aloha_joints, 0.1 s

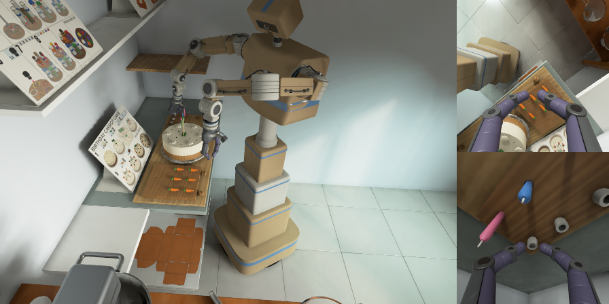R joints 72 58 -122 71 -43 -16 95, 339 -600 890, 8 -34 -94, 97 23 0, 21, tips 0 -20 145, 0 18 145. L joints 108 16 -115 85 -71 19 0, 435 183 1121, 0 0 -100, 94 35 0, 12, tips 0 15 146, 0 -14 147. Torso joints 684. Base. Camera 835 1043 1893, -38 -68 -62, -88 47 3
[1.887, 0.272, -2.009, 1.489, -1.247, 0.326, -0.005, 0.09, 0.000, 0.015, 0.146, 0.000, -0.014, 0.147, 1.255, 1.019, -2.137, 1.246, -0.751, -0.273, 1.652, 0.16, 0.000, -0.020, 0.145, 0.000, 0.018, 0.145, 0.684, 0.000, 0.000, 0.000]

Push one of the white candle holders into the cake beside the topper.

[1.888, 0.273, -2.009, 1.490, -1.247, 0.326, -0.004, 0.09, 0.000, 0.015, 0.146, 0.000, -0.014, 0.147, 1.237, 1.010, -2.135, 1.233, -0.734, -0.274, 1.653, 0.13, 0.000, -0.017, 0.144, 0.000, 0.014, 0.144, 0.684, 0.000, 0.000, 0.000]
